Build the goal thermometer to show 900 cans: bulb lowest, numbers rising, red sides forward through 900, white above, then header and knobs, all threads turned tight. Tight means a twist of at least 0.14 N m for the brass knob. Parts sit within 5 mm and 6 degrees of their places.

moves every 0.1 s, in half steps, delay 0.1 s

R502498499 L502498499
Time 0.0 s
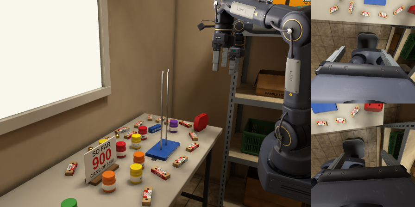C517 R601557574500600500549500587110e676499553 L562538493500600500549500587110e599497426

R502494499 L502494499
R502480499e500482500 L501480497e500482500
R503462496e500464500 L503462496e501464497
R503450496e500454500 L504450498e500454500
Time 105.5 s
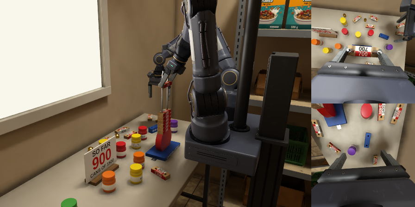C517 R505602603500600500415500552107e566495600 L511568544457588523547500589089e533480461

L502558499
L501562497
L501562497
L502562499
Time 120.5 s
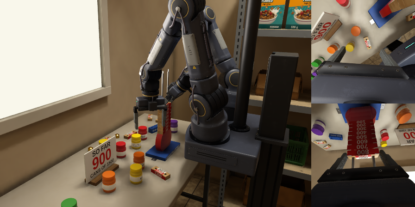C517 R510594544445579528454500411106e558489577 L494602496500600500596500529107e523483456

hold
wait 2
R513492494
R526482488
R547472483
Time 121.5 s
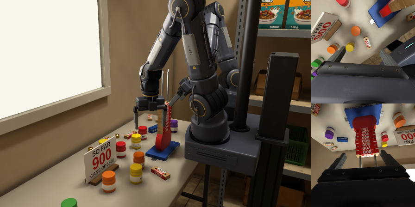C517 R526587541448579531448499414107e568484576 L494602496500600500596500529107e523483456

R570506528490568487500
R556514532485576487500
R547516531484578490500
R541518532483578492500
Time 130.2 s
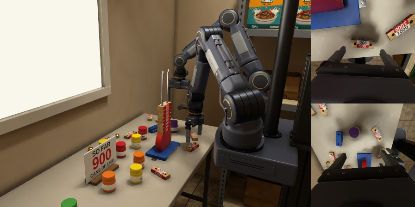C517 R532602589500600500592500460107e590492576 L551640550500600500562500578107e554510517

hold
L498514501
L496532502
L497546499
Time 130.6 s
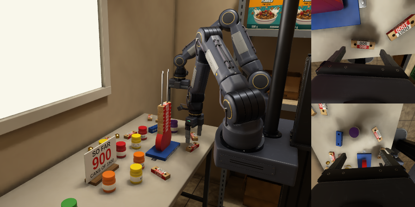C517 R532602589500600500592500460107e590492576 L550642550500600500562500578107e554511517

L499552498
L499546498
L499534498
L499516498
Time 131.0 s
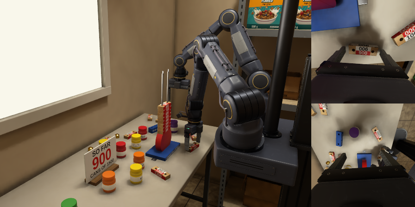C517 R532602589500600500592500460107e590492576 L550652550501600499562500578107e553519523

L502504499
hold
L501498497501500502477
hold
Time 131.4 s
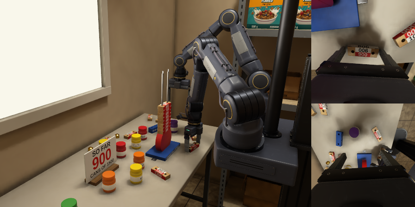C517 R532602589500600500592500460107e590492576 L550653550500600500562500578107e553521524

L501500497500500500500
hold
hold
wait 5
L501492497
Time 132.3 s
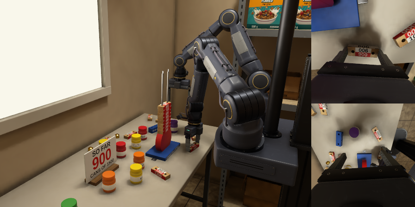C517 R532602589500600500592500460107e590492576 L550653550500600500562500578089e553521524

L501482497
L499464498
L499448498
L500424496
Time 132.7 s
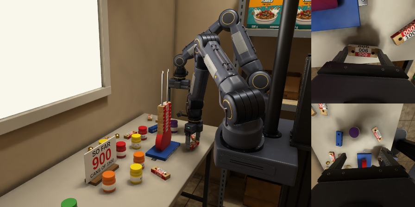C517 R532602589500600500592500460107e590492576 L549648550500600500562500578089e553518522

L501404493500498500500
L499386487500496500500
L494378483500496500500
L493374475500494500500
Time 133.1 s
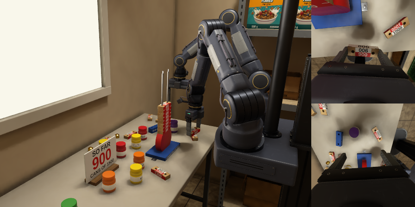C517 R532602589500600500592500460107e590492576 L549627549500600500561500580089e555504511

R503498497 L490376467500492500500
R513502494 L487378457498492501500
R525508491500498500500 L487380451498494501500
R537516485500486500500 L486384449500494500500
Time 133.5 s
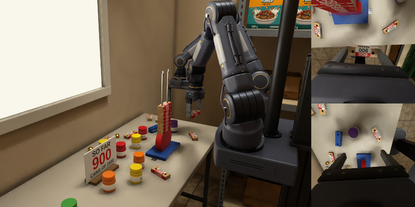C517 R534603588500600500592500461107e590492576 L547601542500600500557500582089e557488490

R547520483500472500500 L485384452500492500500
R549520482500452500500 L490376467497492499500
R544518485500434500500 L495374489497492499500
R538516487500428500500 L502378514498494501500
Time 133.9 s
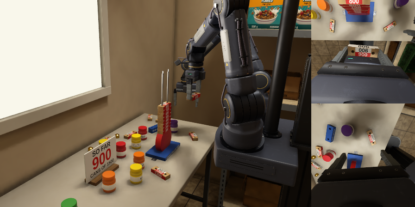C517 R544608585500600500600500492107e595490577 L544573534500600500552500586089e560480465

R539516489500424500500 L507376534500494500500
R538516487500426500500 L506378541500492500500
R536516488500426500500 L496382539500492500500
R535516486500426500500 L474404510
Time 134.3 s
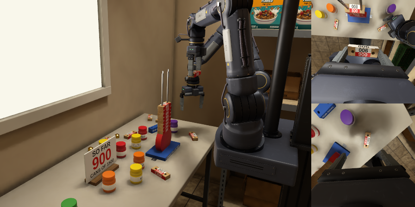C517 R552611583500600500589500546107e599490580 L544547541500600500547500588089e561480465

R538518487500426500500 L452428480500498500500
R535518486501426502500 L446456463
R535516486500426500500 L455480463
R535516486500426500500 L470494472
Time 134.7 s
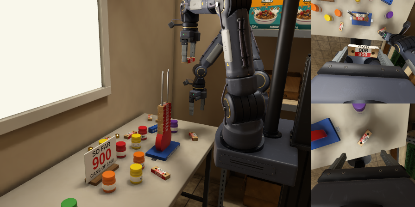C517 R558615581500600500558500582107e601491582 L535537536501600500546500589089e559480462

R538518487500426500500 L483498481
R538520487500426500500 L494498492
R540520486500430500500 L498498496
R548528485502448499500
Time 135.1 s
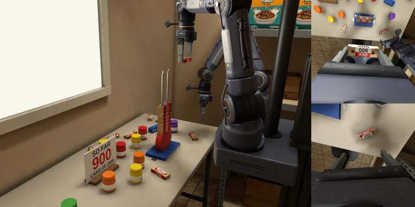C517 R566619578500600500507500600107e603492585 L532536533500600500546500589089e559480460

R552532483502472499500e485508507
R541532484500488500500
R527528488
R515516493
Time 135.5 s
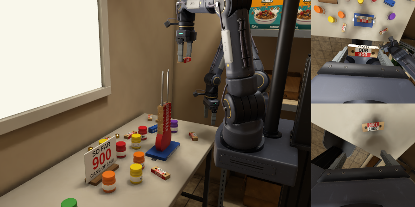C517 R575626575500600500487500599107e601493587 L532536533500600500546500589089e558480460

R505504498500500500500
hold
hold
hold
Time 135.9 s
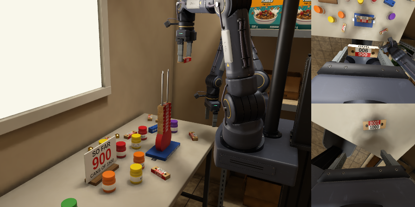C517 R576627575500600500487500599107e598494586 L532536533500600500546500589089e558480460

hold
hold
R499500498
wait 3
B504500500
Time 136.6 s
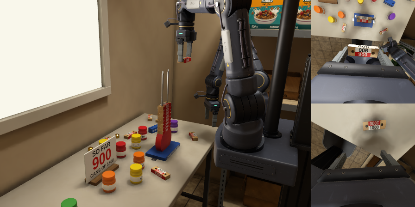C517 R576627575500600500487500599107e598494586 L532536533500600500546500589089e558480460

B517500500
B533500500
B544500499
B547501499
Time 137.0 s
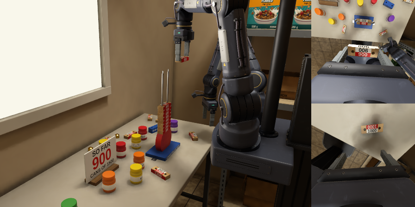C517 R571627578500600500487500599107e592494590 L527536536500600500546500589089e552480463

B541501499
B526500500
hold
hold
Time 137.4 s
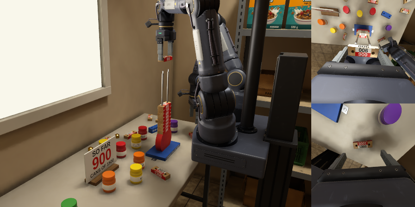C517 R554628586501600500487500599107e577494597 L510537545501600499546500589089e538480471

L508496494501500502500
L496500500
hold
hold
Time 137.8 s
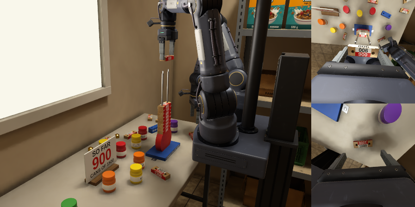C517 R556627585500600500487500599107e577494597 L512536544500600500546500589089e538480470

hold
hold
hold
hold
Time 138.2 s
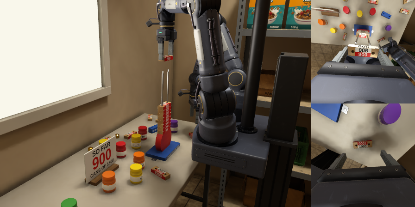C517 R555627586500600500487500599107e577494597 L511536544500600500546500589089e538480471

R501512497 L501518497
R501526497 L502534495
R501538497 L502540495
R499542498e421528481 L502536495
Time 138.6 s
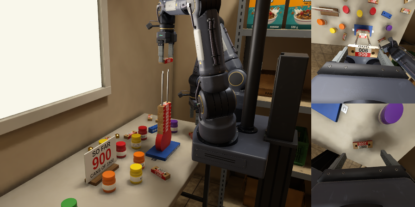C517 R555630586500600500487500599107e573496597 L511540544500600500546500589089e538480470

R503538497e438532493 L503534497
R505532496e467534519 L501532497
R503520497e491526528 L502528499
R499510498e497514517 L502522499
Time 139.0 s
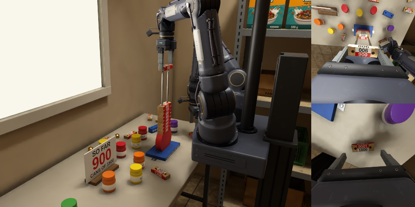C517 R555638585500600500487500599107e560502596 L511547544500600500546500589089e537480470

Re500504504 L503516497
L501510497
L501506497
hold
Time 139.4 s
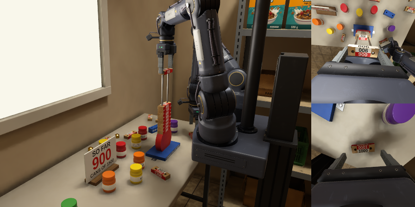C517 R555640585500600500487500599107e560504599 L511552544500600500546500589089e537480471

hold
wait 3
R504500498
hold
hold
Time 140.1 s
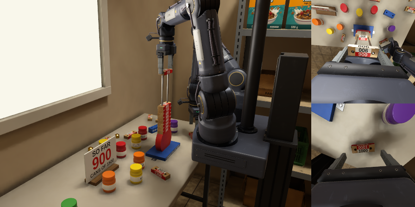C517 R555640585500600500487500599107e561504599 L511552544500600500546500589089e537480471

hold
R501514497 L501508497503500503500
R501530497 L502518499506500508500
R502546499e492564559 L502526499511500519500
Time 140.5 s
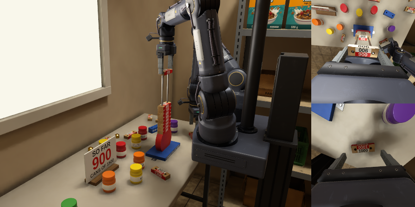C517 R555641585500600500487500599107e561506601 L511553544500600500546500589089e537480470

R502552499e489572558 L502530499516500530500
R501548497e491566548 L499532498518500536500
R499532498501500502477e494546529 L499532498518500534500
R501518497e496526515 L499532498518500534500
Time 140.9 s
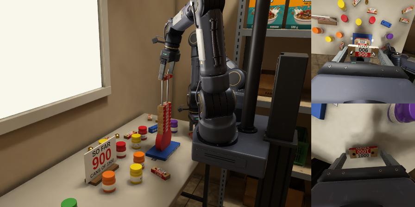C517 R555651585500600500487500599107e559519613 L511559544480598510546500589089e540479465

Re500508504 L499532498517500532500
R500500500 L499536498513500523500
L501540497506502513500
L501550497501502502500
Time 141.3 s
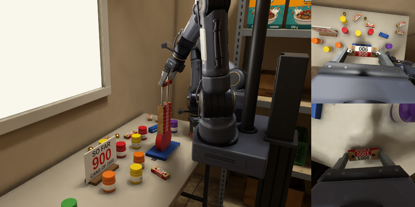C517 R555653585500600500487500599089e558523615 L511566544459589521546500589089e543479462

L502558499498500495500
L501564497
L501562497
L501556497
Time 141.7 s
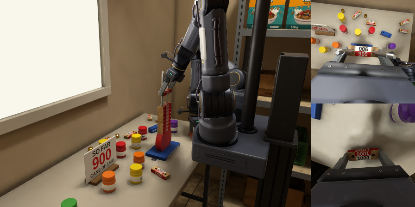C517 R555653585500600500487500599089e558522614 L511578544460589521546500589089e544479469

L501544497
L501532497
L503522497500500500518
L502510499
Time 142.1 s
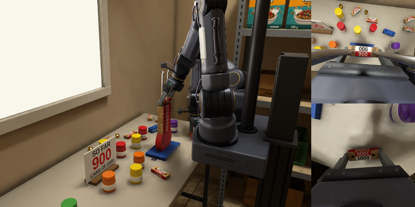C517 R555653585500600500487500599089e558522615 L510588544460589521546500589089e545480478

hold
hold
hold
hold
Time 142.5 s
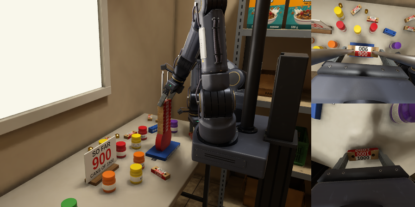C517 R555653585500600500487500599089e558522615 L511590544460589521546500589107e545480479

hold
hold
R501492497 L513492490
R501482497 L523484479
R501464497 L533478456
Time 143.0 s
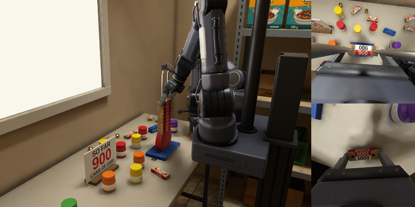C517 R555652585500600500487500599089e559522614 L512589543460589521546500589107e545480478

R500452496 L532480439
R499448494 L519492434498500496500
R499452494 L501504440496500491500
R500456496501502497500 L492510444495500489500
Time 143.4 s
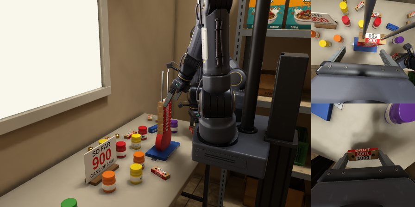C517 R555643584499600500487500599089e560510606 L517586531461590520546500589107e546479465

R500456496 L492510444495500489500
R497454493501502502500 L493512446493500490500
R496452491501506502500 L488516449492500488500
R499450492500508500500 L485518452491500484500
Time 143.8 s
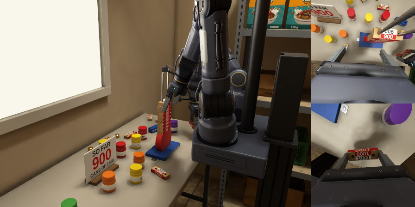C517 R554633583499600501489499599089e561498591 L515589520469594517547500588107e542480455

R500452491499508498500 L485518456491500484500
R498450490499508498500 L484518455491500484500
R495438485500510500500 L479524444490498483500
R488408475500516500500 L467534427486498474500
